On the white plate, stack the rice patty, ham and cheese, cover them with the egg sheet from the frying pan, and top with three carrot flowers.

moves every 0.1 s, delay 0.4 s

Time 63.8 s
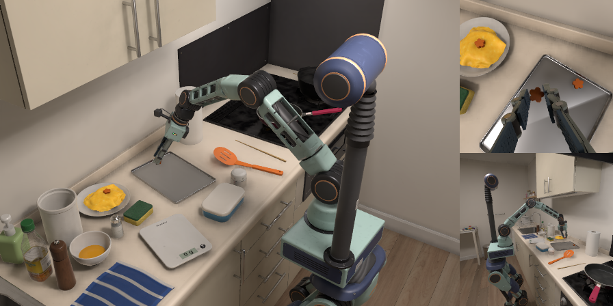C533 R432774654451587502489492599027e523674597

R475500478503482503500
R475500477503481503500
R476500478504481504500
R479500481504482504500
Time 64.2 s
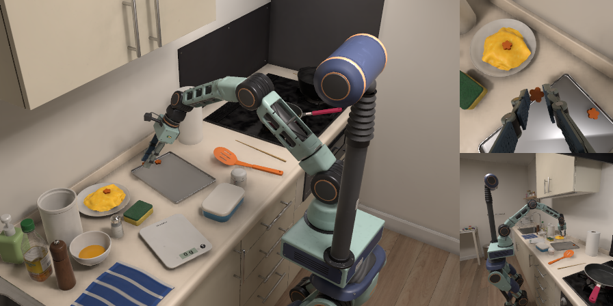C533 R422774645449586492463487592027e520678599

R481500483503482503500
R482501484503482503500
R481502483502486502500
R480502482502489502500
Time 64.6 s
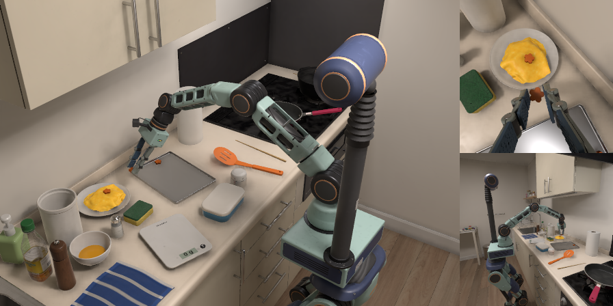C533 R412774636449584482439480577027e515685601

R480505482502491502500
R481507484501492502500
R488506490501495501500
hold
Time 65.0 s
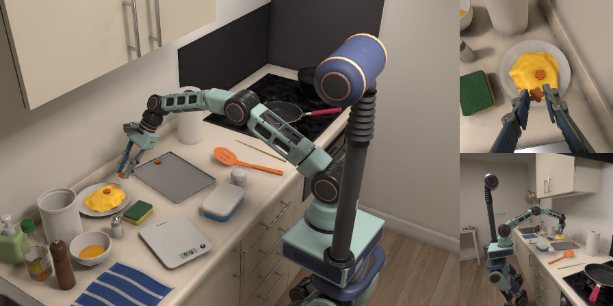C533 R403774628452583473424475560027e510696602

R500499500500500501500
hold
hold
R494508494
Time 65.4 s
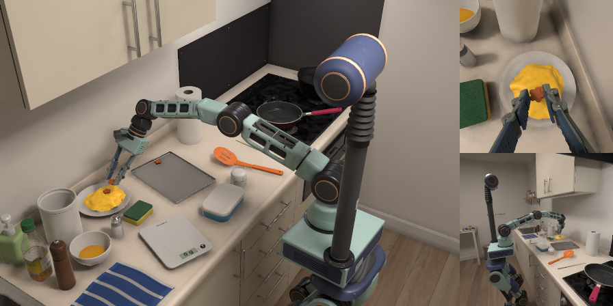C533 R397777623453583470419473551027e506703601

R488515487
R486520485
R489517488
R494516493
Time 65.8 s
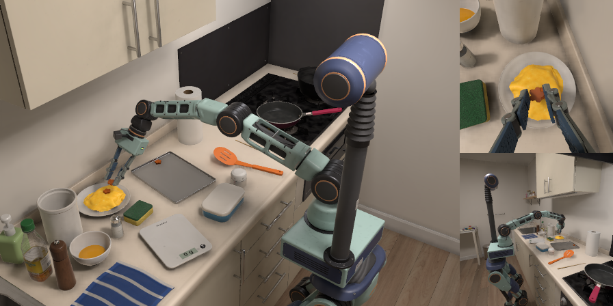C533 R397777623453583470419472551027e505704601

R497515497500500500510
R499509499500500500508
hold
hold
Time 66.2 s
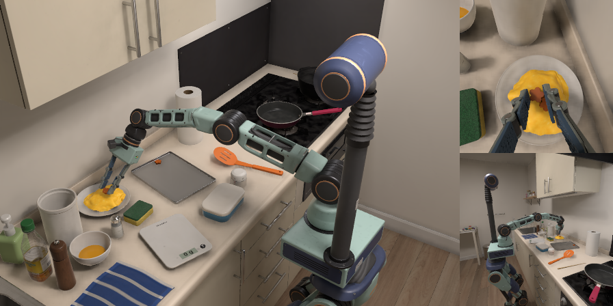C533 R392785617453583470419472551027e502710599

hold
hold
hold
R502488502500500500503
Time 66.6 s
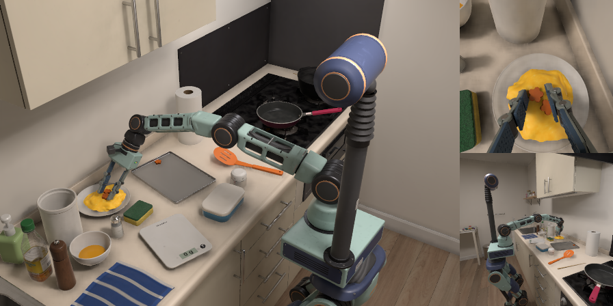C533 R391788616453583470419472551035e502711599

R505477504500501500500
R509472509499504500500
R513476514498508499500
R517482522498510498500
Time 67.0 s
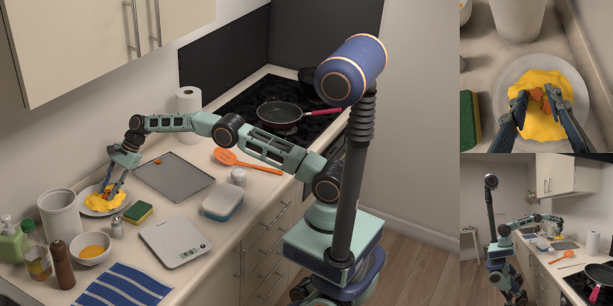C533 R392786617453583470419473551036e502710599

R520488526498511498500
R518495524498512499500
R515497521497514499500
R512498518497516498500
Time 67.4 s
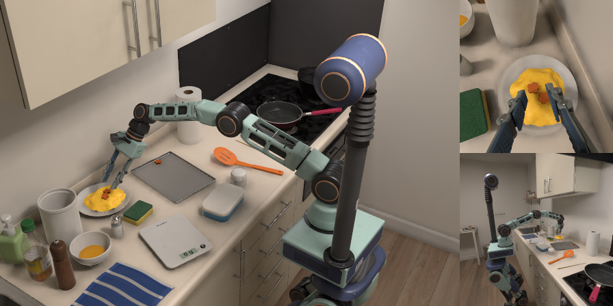C533 R397776623451583473424474560038e507698600

R512499518497518498500
R513500518497518498500
R514499521497518498503
R514499522497518498500
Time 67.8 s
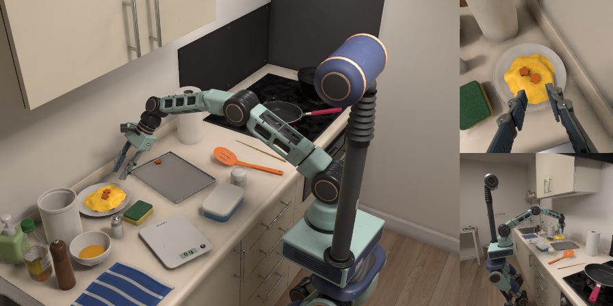C533 R404774632448583481438478575038e512690601

R516500523496518497500
R517500524496518497500
R517501525497518498500
R516501524497518498500
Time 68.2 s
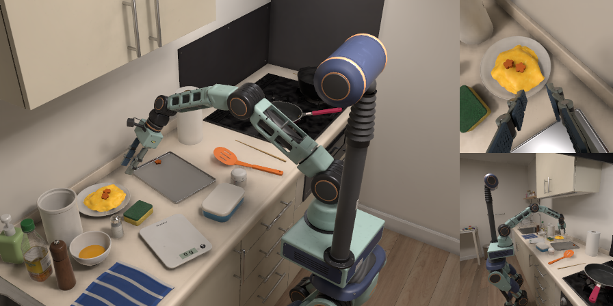C533 R410774641446584491460484590041e515683599

R516500524497519498500
R515501522497519498500
R515502521497518498500
R513501520497518498500
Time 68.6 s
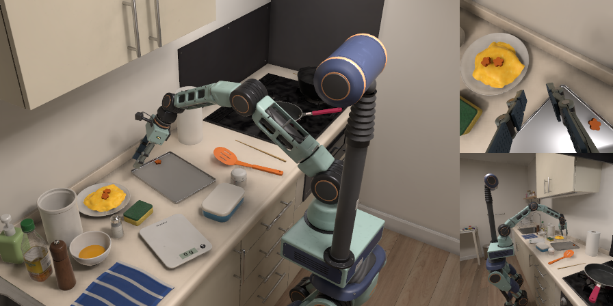C533 R417774652447585501486490598041e517680598

R513502519497518498500
R514503519497516498500
R515504522497514498503
R518508527497514498500
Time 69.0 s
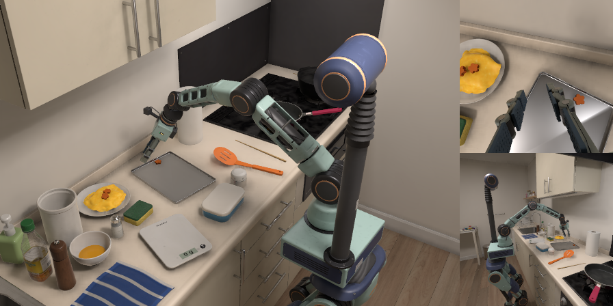C533 R424774661451587512514495599041e516679595

R520512529498515498500
R518513526498515498500
R513512519498513499500
R507508510499508499500
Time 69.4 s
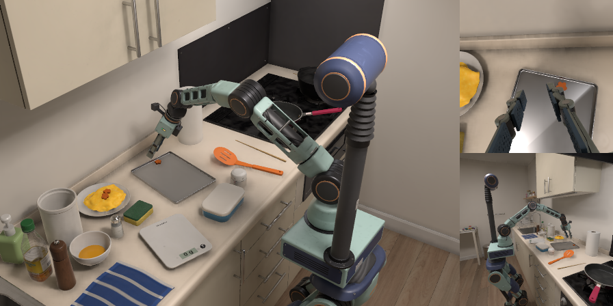C533 R431776670457589518536498593044e515682596

hold
hold
R500499500500500500500
R499501501
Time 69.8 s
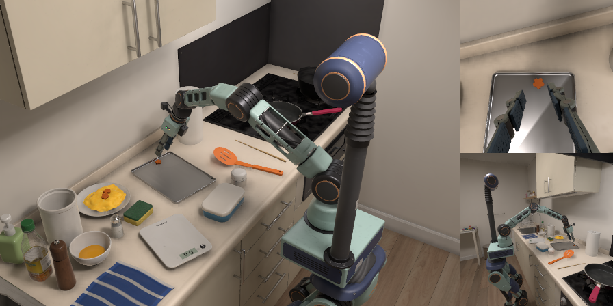C533 R437781679463590523552500585044e513685597

R493511504
R487522507
R485527508
R487525507
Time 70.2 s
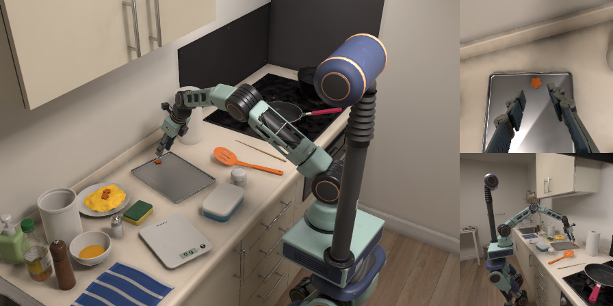C533 R437781679463590523552500585044e513686597

R492520505
R495516503
R498509501
hold
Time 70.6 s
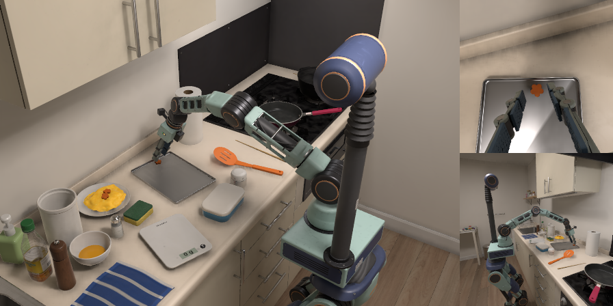C533 R431791682463590523552500585044e509696602

hold
R500501500500500500480
hold
hold
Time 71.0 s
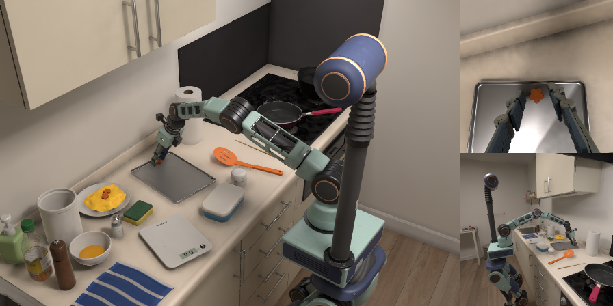C533 R430795683463590523552500585044e508700603

hold
hold
hold
R499493499
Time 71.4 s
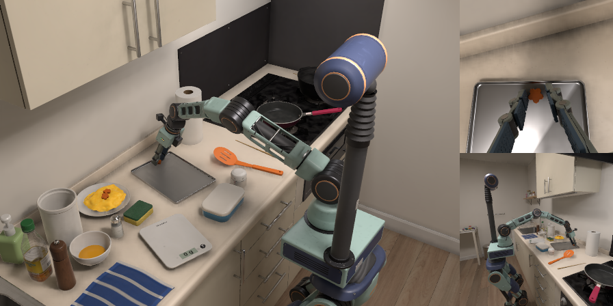C533 R430795683463590523552500585027e508700603

R499485499
R498475497500499500500
R495470492500498500500
R488468481500495500500
R481471470500491500500
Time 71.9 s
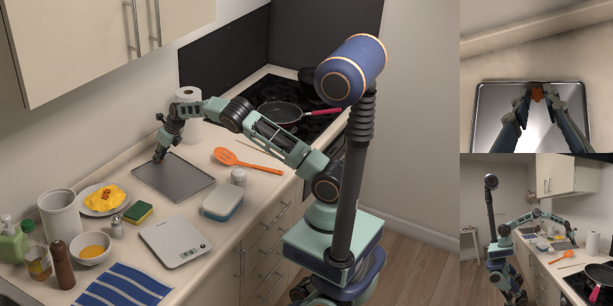C533 R430792682463590523552500585027e508698602

R476478462500490500500
R473485460500491501500
R472491458500490501500
R473494458500488501500
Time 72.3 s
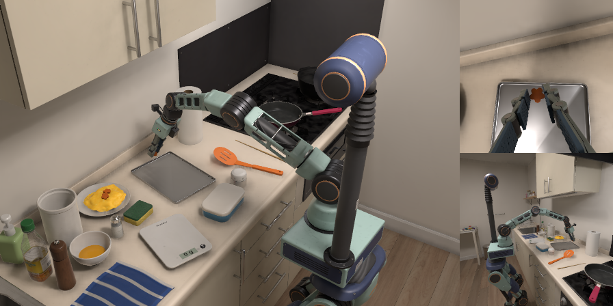C533 R425780675461590520546500589027e509692598

R473497458500488501500
R472499458500489501500
R472500458500489501500
R473500459500488501500
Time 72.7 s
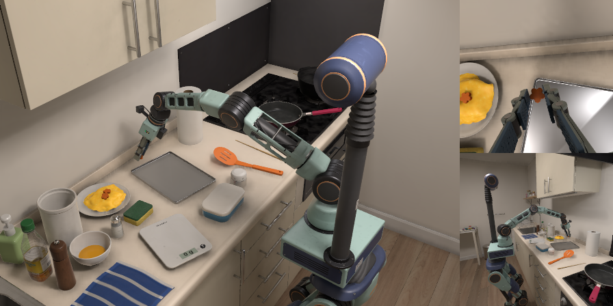C533 R413775657458589514531500595027e507689591

R474501459500488501500
R474502461500490500500
R479504470500493500500
R486506478499496501500
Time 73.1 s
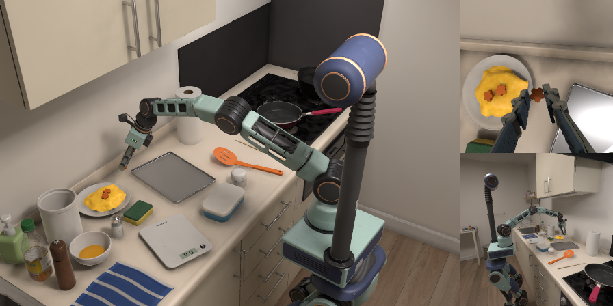C533 R401774639455589507515500599027e504692586

R493504489499498501500
R498501496
hold
hold
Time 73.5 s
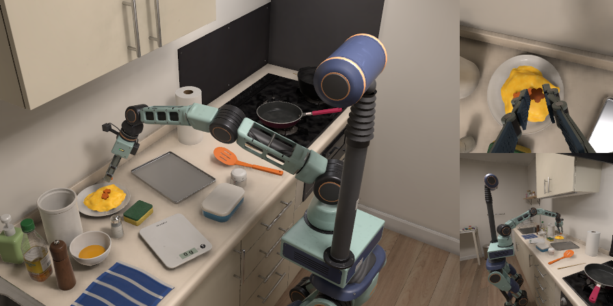C533 R392776626454589502503500600027e500697583

R492508495
R484515490
R482520489
R485518491
R491516495
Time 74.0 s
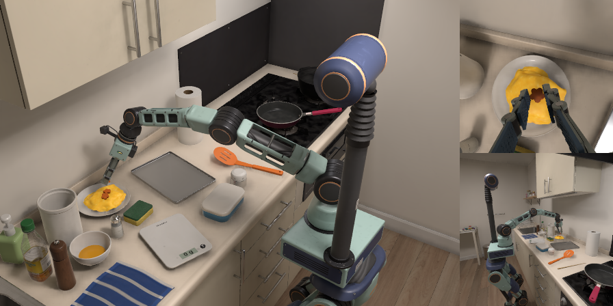C533 R391776624454589501503501600027e499700583

R496514498500500501510
R499509499500500501508
hold
hold
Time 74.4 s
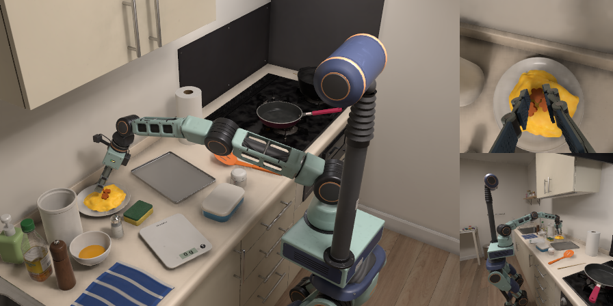C533 R384785620454589501503500600027e496711584

hold
hold
hold
R502487500500500500503
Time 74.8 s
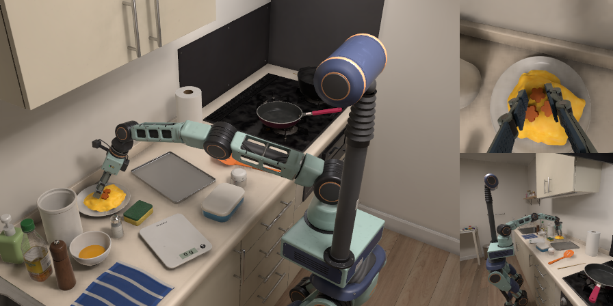C533 R384788620454589501503500600035e496711583

R507474500500500500510
R519463500
R531461499500500499511
R537460499
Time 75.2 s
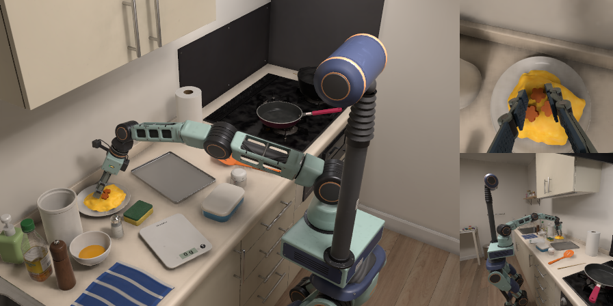C533 R384787620454589501503500600035e496710583

R538464498500500499510e526451485
R531473499
R523481499
R512490501
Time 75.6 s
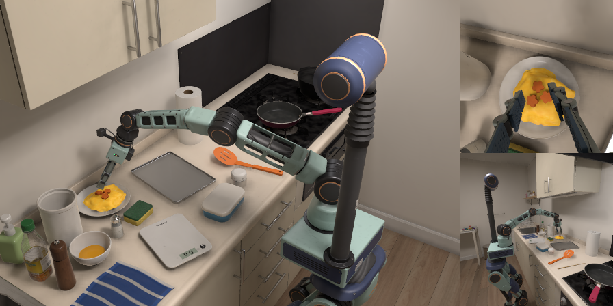C533 R393771620453588501503500600055e504687578

hold
hold
hold
hold
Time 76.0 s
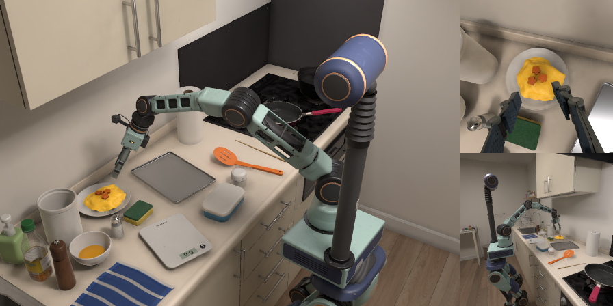C533 R405761619453588501503500600061e511676575

hold
hold
hold
hold
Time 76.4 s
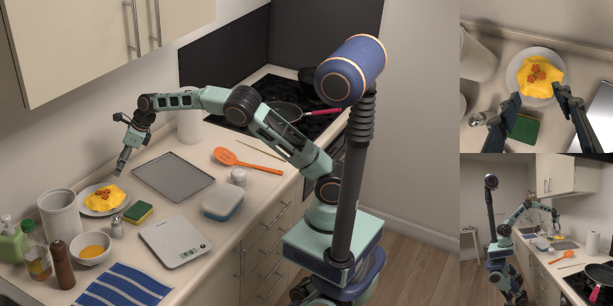C533 R405760619454589501503500600061e511676575

hold
hold
hold
hold
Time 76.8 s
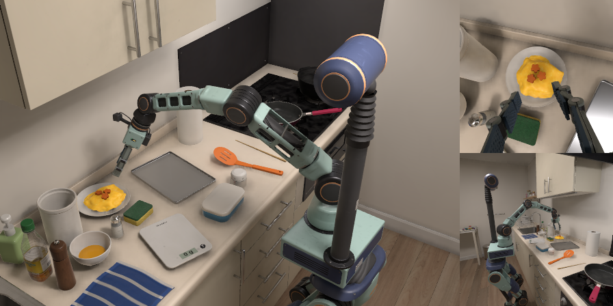C533 R405760619454589501503500600061e511676575

hold
hold
hold
hold
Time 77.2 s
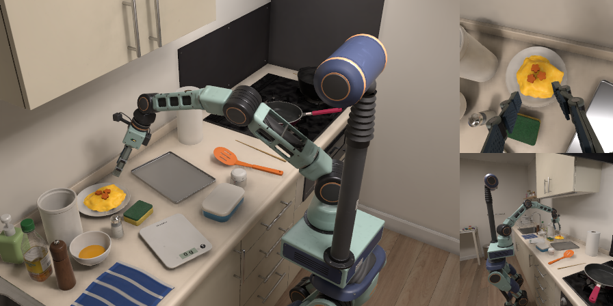C533 R405760619454589501503500600061e511676575

done
